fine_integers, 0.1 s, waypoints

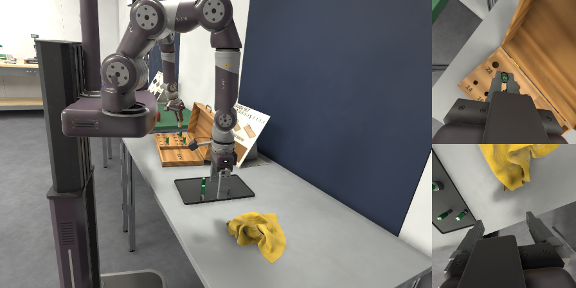R 338 -266 153, -1 0 -100, 1 -100 0, 94. L 299 571 139, 31 28 -91, 68 -73 0, 15. Base. Camera 128 -992 562, 24 91 -34, 97 -22 9
33790,-26625,15251,-31387,-137,82,9400,29931,57148,13945,-27247,-10753,-5952,1453,0,0,0

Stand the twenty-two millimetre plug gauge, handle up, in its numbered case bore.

33799,-26635,15241,-31427,0,15,9400,29992,61031,9345,-26572,-11911,-5870,0,-23,-10,-1
